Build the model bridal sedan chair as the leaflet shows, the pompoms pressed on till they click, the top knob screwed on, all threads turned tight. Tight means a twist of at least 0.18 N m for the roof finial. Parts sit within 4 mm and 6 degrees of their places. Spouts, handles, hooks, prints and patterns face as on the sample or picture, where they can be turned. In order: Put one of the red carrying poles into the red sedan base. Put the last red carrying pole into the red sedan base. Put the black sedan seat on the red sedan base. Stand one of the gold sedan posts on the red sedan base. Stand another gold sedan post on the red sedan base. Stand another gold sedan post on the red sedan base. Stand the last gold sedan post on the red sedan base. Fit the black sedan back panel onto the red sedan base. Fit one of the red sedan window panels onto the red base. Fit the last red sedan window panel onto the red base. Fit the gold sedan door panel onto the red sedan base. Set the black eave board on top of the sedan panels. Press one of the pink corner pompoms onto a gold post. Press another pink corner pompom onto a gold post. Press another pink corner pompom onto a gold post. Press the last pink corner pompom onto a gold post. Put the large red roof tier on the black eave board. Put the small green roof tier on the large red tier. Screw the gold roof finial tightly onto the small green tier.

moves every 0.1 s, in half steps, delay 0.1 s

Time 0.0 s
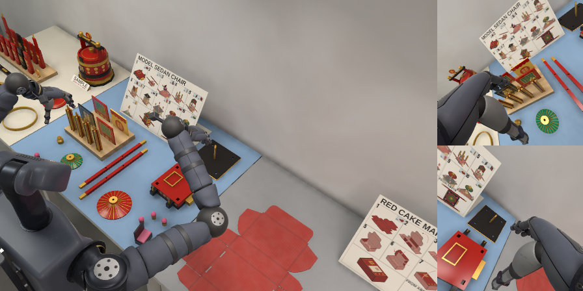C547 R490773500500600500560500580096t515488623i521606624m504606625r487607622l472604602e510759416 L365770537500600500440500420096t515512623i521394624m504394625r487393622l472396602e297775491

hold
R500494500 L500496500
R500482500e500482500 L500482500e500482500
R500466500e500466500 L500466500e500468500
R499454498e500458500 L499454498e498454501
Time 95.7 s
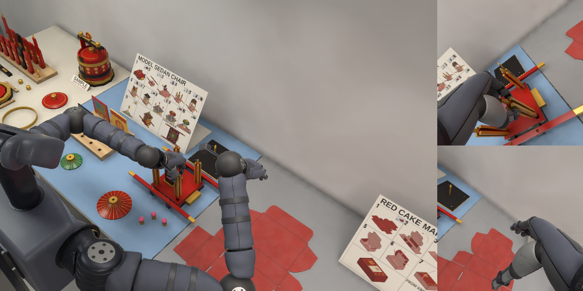C547 R532748442500600500564500577096t515488623i521606624m504606625r487607622l472604602e524740354 L478797487504600502436504424007t515469624i516441625m507455563r490457556l478458551e390751508

L500500500
Li501509497
L498504499t501492498
L498508499500498500500
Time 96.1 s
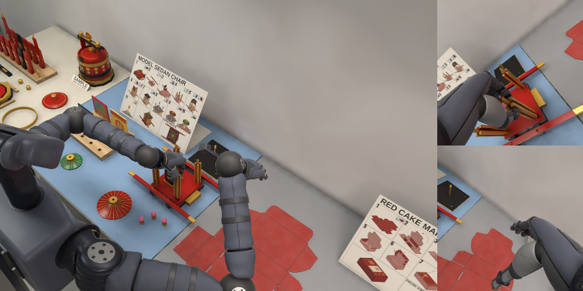C547 R532748442500600500564500577096t515488623i521606624m504606625r487607622l472604602e524740354 L478797487504600502436504424007t515470624i516441626m507455563r490457556l478458551e390751508

L498510499
L498510499500498500500
L500510500
L500510500
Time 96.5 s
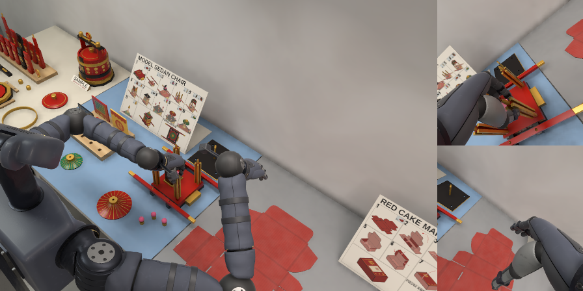C547 R532748442500600500564500577096t515488623i521606624m504606625r487607622l472604602e524740354 L478799487504600502437504423007t515470624i516441625m507455563r490457556l478458551e390752508

L498514501t501489497i502510497
L500500500t501486496i502513496
L501496502t501485496i502514495
hold
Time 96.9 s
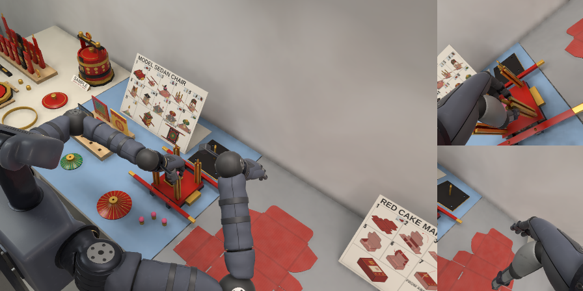C547 R532748442500600500564500577096t515488623i521606624m504606625r487607622l472604602e524740354 L478800487504600502437504423007t515469624i516441625m507455563r490457556l478458551e390753508

hold
hold
hold
L498490501t502485495i503515494
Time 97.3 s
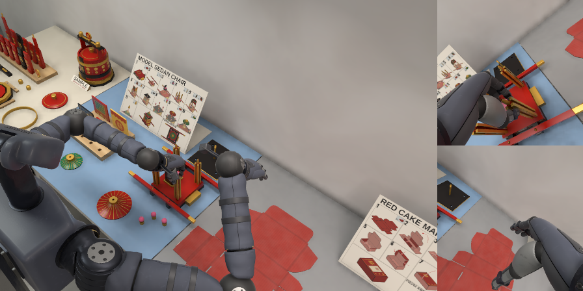C547 R532748442500600500564500577096t515488623i521606624m504606625r487607622l472604602e524740354 L478800487504600502437504423007t515469624i516441625m507455563r490457556l478458551e390753508

L498484501t502483494i503517493
L500486500t502481493i503519492
hold
Li503518493
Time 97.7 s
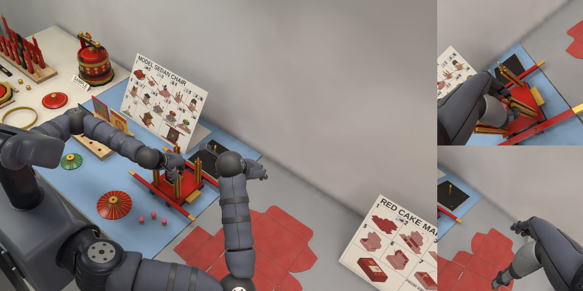C547 R532748442500600500564500577096t515488623i521606624m504606625r487607622l472604602e524740354 L478798487504600502437504423006t516469624i516441625m507455563r490457556l478458551e390752508

hold
hold
L499500498
L501504498502502501500
L501506498
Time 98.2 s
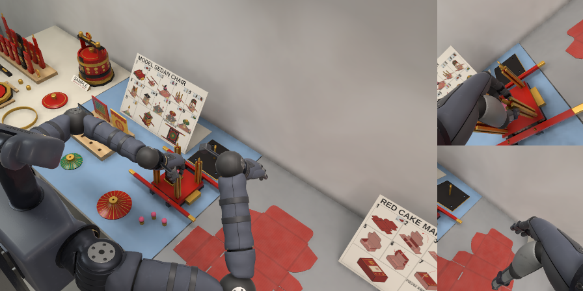C547 R532748442500600500564500577096t515488623i521606624m504606625r487607622l472604602e524740354 L478799487504600502437504423006t516469624i516441625m507455563r490457556l478458551e390752508

L499506498
L499506498500502500500
L498508499t501484495i503516494
L498512501t500491498i502510497
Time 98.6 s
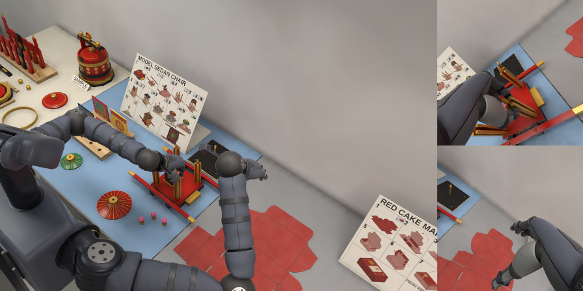C547 R532748442500600500564500577096t515488623i521606624m504606625r487607622l472604602e524740354 L478800487504600503435505424006t516468624i516441625m507455563r490457556l478458551e390753508

L498516501t500489497i502512496
Lt501486496i502514495
Lt501484495i502516494
Lt502482494i503518493
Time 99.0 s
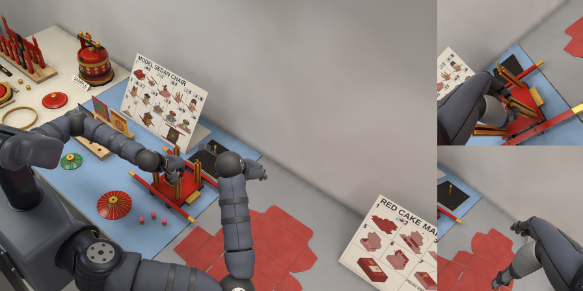C547 R532748442500600500564500577096t515488623i521606624m504606625r487607622l472604602e524740354 L478801487504600503435505424006t515469624i516441625m507455563r490457556l478458551e390753507

Lt502481494i503519493
L498510501t502486496i503514495
L498504501500500500500t501495499i501505499
L498496501t500501500i500499500
L500482500t499502500i499498500
L499466498499500502500t499503500i499497500
L497462497495498505500t500504500i500496500
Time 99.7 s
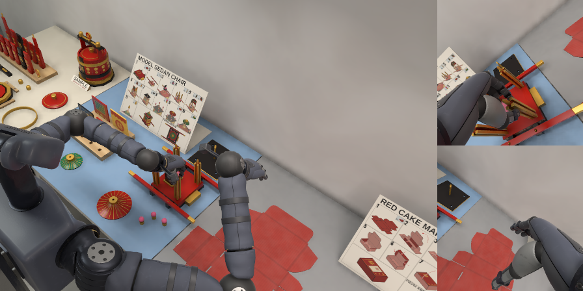C547 R532748442500600500564500577096t515488623i521606624m504606625r487607622l472604602e524740354 L479798487504600503435505424010t515471624i515438626m507455563r490457556l478458551e390752508

L496470495495498505500i500494500m500502503r500502504l500502504e509476502
L499482496497500505500t500502500m500501503r500501503l500501503e505482503
Lm500501507r500502506l501502505
Lm500501507r500501504l500500503
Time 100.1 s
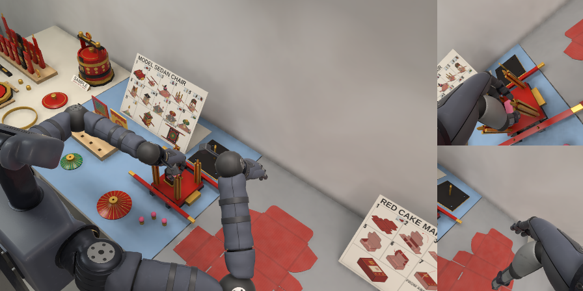C547 R532748442500600500564500577096t515488623i521606624m504606625r487607622l472604602e524740354 L478793486500600500436500423016t515475624i515432626m507456566r490458559l478459554e392748508

Lm500500506r500500504l500500503
Lt500496500i500505500m499499504r500501504l501501504
L500502500i500506500r500501503l501501503
L501504502t500496500i500506499
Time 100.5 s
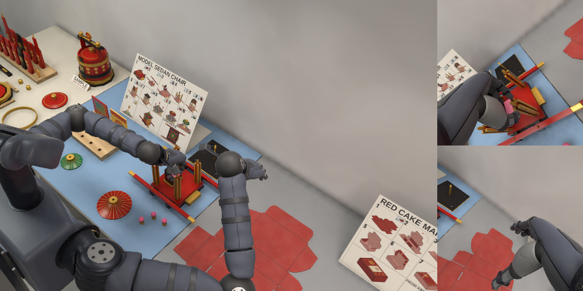C547 R532748442500600500564500577096t515488623i521606624m504606625r487607622l472604602e524740354 L478793486500600500436500423013t515473624i515434626m506456573r490460565l479461559e392748508

L499506502t500496500i500506499m500500501
L499506502i500505500
Lt500497500
L498504501t500496500i501504500
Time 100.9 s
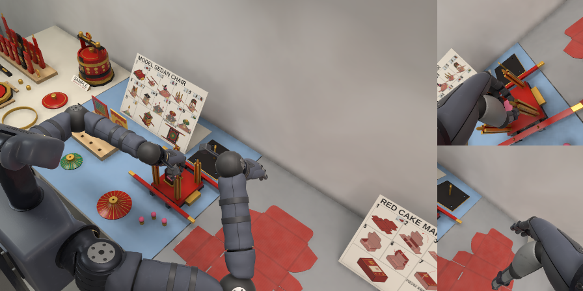C547 R532748442500600500564500577096t515488623i521606624m504606625r487607622l472604602e524740354 L478794486500600500436500423005t515468624i516441626m506456574r490460566l479461560e391749508

L500510500t500496500
L500514500t500496500i500502500
L498518499t500495499i500505499
L497524497t502484494i503517493m500500497r500499498l500500498
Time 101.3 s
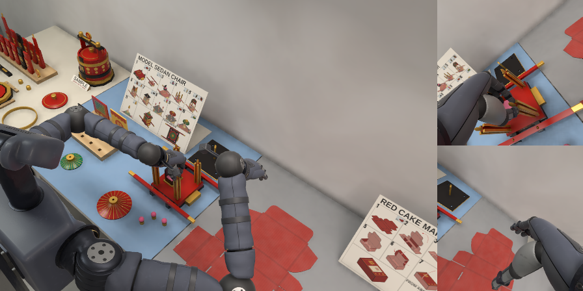C547 R532748442500600500564500577096t515488623i521606624m504606625r487607622l472604602e524740354 L478795486501600501436501423000t515465624i516443626m506456574r490460566l479461560e391750508

L498528499t503473488i505527486r500500497
L500528500t503476489i505525487m500500497r500500497l501500497
L498530499t502477490i504524488m500500497r500500497
L498530499t501479491i504523489m500500497r500500497l501499498
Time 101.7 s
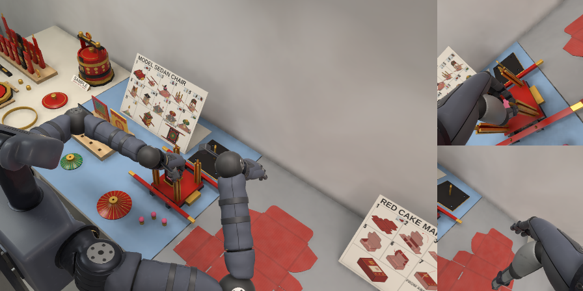C547 R532748442500600500564500577096t515488623i521606624m504606625r487607622l472604602e524740354 L478798486501600501436501423000t516463623i516445625m506456571r490460563l479461557e391752507

L496534499i504522490m500500497r500500497l500500498
L496538499t501481493i504521491m500500497r500500497l500500498
L498540499t502483494i504521491m500500497l500500498
Lt501484494i503520491m500500497r500499498l500499498
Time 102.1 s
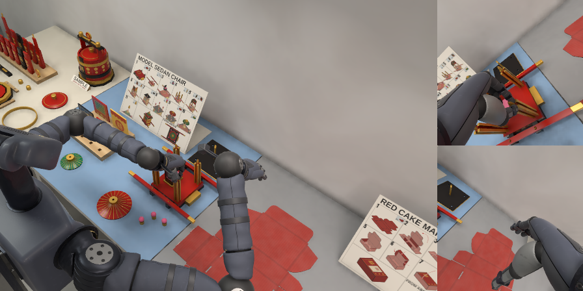C547 R531747441500600500564500577096t515488623i521606624m504606625r487607622l472604602e524740354 L478798486502600502436503423000t516462623i516444626m506456567r490460559l479460554e391753507

Lt501485495i503519492m500500497r500499498l500499498
Li501519492m500500497
Lt495480492i496522489m500499498r499499499l500499499
L500538494t497484494i496521490
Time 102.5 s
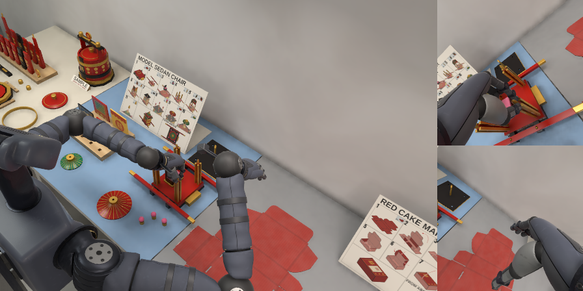C547 R531747442500600500564500577096t515488623i521606624m504606625r487607622l472604602e524740354 L478798486503600501436503423000t520462623i521444626m506456563r490459557l478459552e391753507

L498526499t504496499i503507498m500500501r500499500
L496512501t507502500i508500500r501501501l500501501
L496492501t505504500i507499500
L501472498t502505500i504497500e505480503
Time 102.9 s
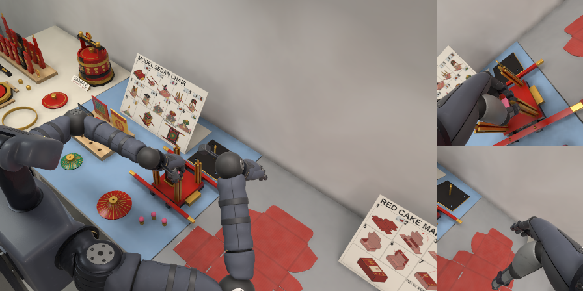C547 R532748442500600500564500577096t515488623i521606624m504606625r487607622l472604602e524740354 L477798486501600501436501423000t523463623i523443626m506456564r491459557l478459552e391752508

L503462495t500505500i502496500e504474505
L501468496t496508501i497490500m500501505r500501502l501501502
Lt494506501i493492500m500501507r499499505l501502503
L499496502t494504501i492495500m500501507r499499505l501501505
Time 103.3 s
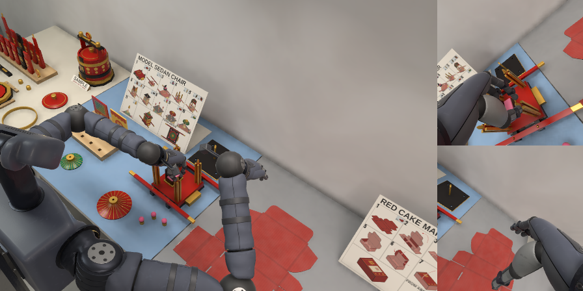C547 R532748442500600500564500577096t515488623i521606624m504606625r487607622l472604602e524740354 L478792486500600500436500423010t521471624i524436626m506456567r491460559l479461554e392748508

Lt496502501m500500505r500501503
Lt497501500i497499499r500501503l500500503
Li498500500r500500502
Lt499504501i499494501m500500505
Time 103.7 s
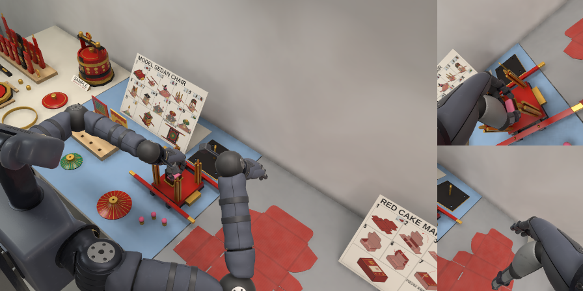C547 R532748442500600500564500577096t515488623i521606624m504606625r487607622l472604602e524740354 L478792486500600500436500423014t516473624i517433625m506457573r490460564l479461558e392748508

Lt499516502i501484502m499496521
Lt500528501i503473501m498475543
Lt500532498i505473498m499451544r500500501
Lt500523497i506479496m501444526l500500501
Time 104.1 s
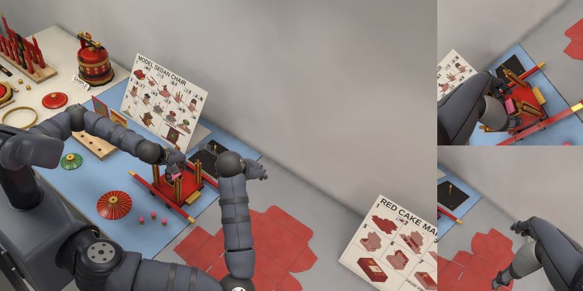C547 R532748442500600500564500577096t515488623i521606624m504606625r487607622l472604602e524740354 L478792486500600500436500423055t515495626i518409628m505443610r490460565l479461559e392748508

Lm502465506
Lm501483500
hold
Li501498499m500497500
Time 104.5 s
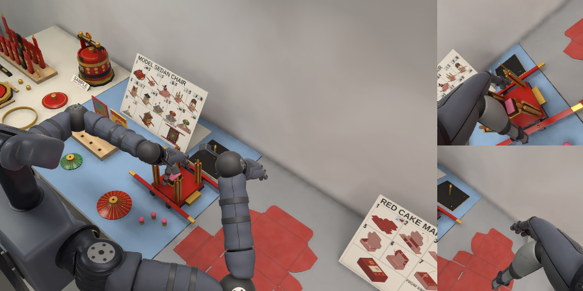C547 R532748442500600500564500577096t515488623i521606624m504606625r487607622l472604602e524740354 L478792486500600500436500423096t515512623i523396625m506395626r490460566l478461560e392748508

hold
hold
hold
hold
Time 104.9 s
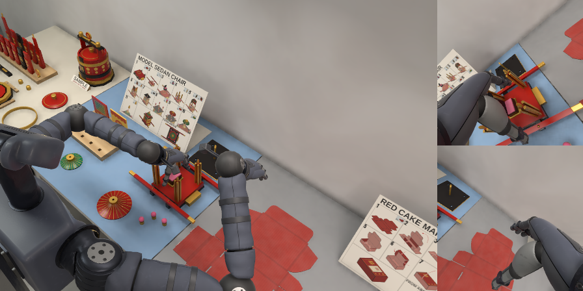C547 R532748442500600500564500577096t515488623i521606624m504606625r487607622l472604602e524740354 L478792486500600500436500423096t515512623i524399626m506394625r490460566l478461560e392748508

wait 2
L487484512t500488502i500505500m500507500
L470468527t500483502i500509500m500512500
L449472548t500486501m500512500
L431488565t500490500i500504498m500512500
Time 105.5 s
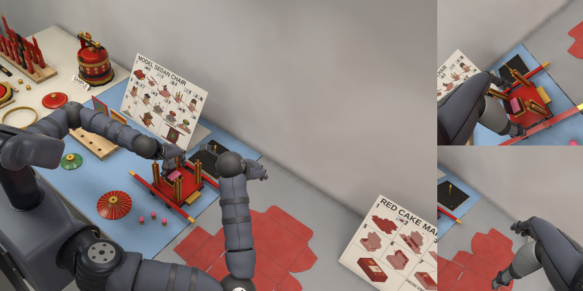C547 R532748442500600500564500577096t515488623i521606624m504606625r487607622l472604602e524740354 L472787492500600501436501423076t515497625i523408627m506405625r490460566l478461560e384746512

L423500574t500491499i500507499m500512500e402492529
L423506574t500489500i500510500m500512500e399488524
L424506571t500489500i500511500m500512500
L424506571t500490500i500511500m500512500
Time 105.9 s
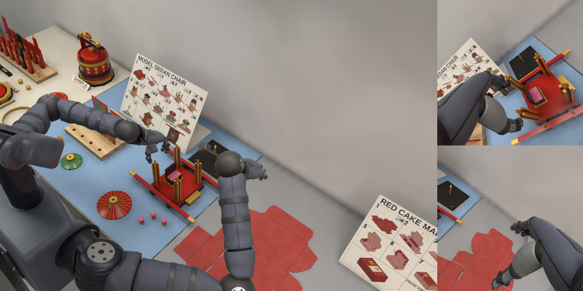C547 R532748442500600500564500577096t515488623i521606624m504606625r487607622l472604602e524740354 L455788508500600500436500423051t515485625i523418626m506420625r490460566l478461560e362745517

L423508574t500491500i500512500m500511500
L423508574t500498500i500506500m500505500
L423508574t500497500i500506500m500503500
L423508574t500496499i500503499m500503499e411484486
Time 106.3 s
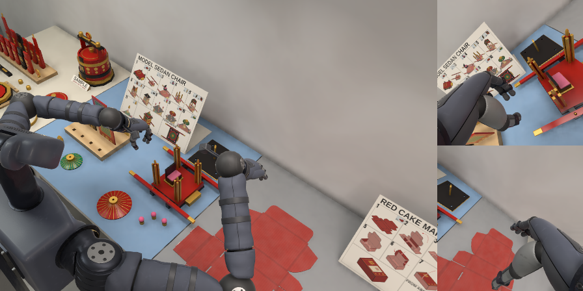C547 R532748442500600500564500577096t515488623i521606624m504606625r487607622l472604602e524740354 L437789524500600500436500423034t515478625i523429626m506430625r490460566l478461560e341744516

L425508573t501486497i499508498m500508498r500500498l501499498e420480483
L424506571498500501500t500499500i500501500m501500500r499500500l501500500
L422508572r500500501
L423508574i501497501m500496501r500500501l500500501
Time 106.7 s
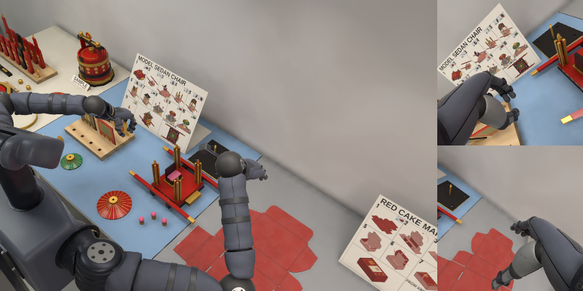C547 R532748442500600500564500577096t515488623i521606624m504606625r487607622l472604602e524740354 L421791540500600499435500424026t515473624i523433625m507433625r490460566l479461559e324740511

L423508574
L425506573
L424506571
L422508572
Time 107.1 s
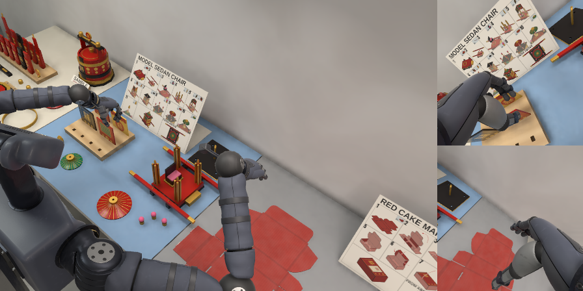C547 R532748442500600500564500577096t515488623i521606624m504606625r487607622l472604602e524740354 L404793556500600499435499424029t515475624i524431625m506431625r490460566l479461560e314738506

L423508574
L423508574
L425506573
L425508573
